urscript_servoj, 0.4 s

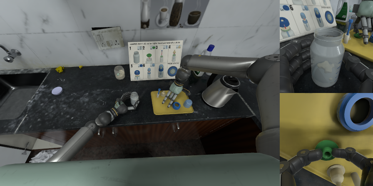R joints 88 38 -114 82 -65 5 -3, 561 -266 15, -4 4 -100, -73 68 5, 14, tips 0 -15 128, 23 96 135, 0 16 130, -23 96 135. L joints -2 29 -31 101 -14 8 110, 529 23 58, 65 -75 -9, -76 -65 0, 54, tips 0 37 145, 23 -34 147, 0 -35 147, -23 -35 147. Torso joints 776. Base. Head -2 54. Camera 128 -3 673, 59 -2 -81, -4 -100 0
servoj([1.5289, 0.6626, -1.9836, 1.4299, -1.1316, 0.0796, -0.0461]) # right
rq_move(227) # right
set_thumb([0.000, -0.015, 0.128]) # right
set_index([0.023, 0.096, 0.135]) # right
set_middle([0.000, 0.016, 0.130]) # right
set_ring([-0.023, 0.096, 0.135]) # right
servoj([-0.0434, 0.5114, -0.5455, 1.7572, -0.2503, 0.1452, 1.9260]) # left
rq_move(146) # left
set_thumb([0.000, 0.037, 0.145]) # left
set_index([0.023, -0.034, 0.147]) # left
set_middle([0.000, -0.035, 0.147]) # left
set_ring([-0.023, -0.035, 0.147]) # left
set_torso([0.776])
set_base([0.000, 0.000, 0.0000])
set_head([-0.0395, 0.9380])

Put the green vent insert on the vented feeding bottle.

servoj([1.5408, 0.6670, -1.9797, 1.4406, -1.1439, 0.0835, -0.0453]) # right
rq_move(255) # right
set_thumb([0.000, -0.013, 0.128]) # right
set_index([0.023, 0.088, 0.140]) # right
set_middle([0.000, 0.013, 0.129]) # right
set_ring([-0.023, 0.087, 0.140]) # right
rq_move(176) # left
set_thumb([0.000, 0.031, 0.144]) # left
set_index([0.023, -0.031, 0.146]) # left
set_middle([0.000, -0.032, 0.146]) # left
set_ring([-0.023, -0.032, 0.146]) # left
set_base([0.000, 0.000, 0.0001])
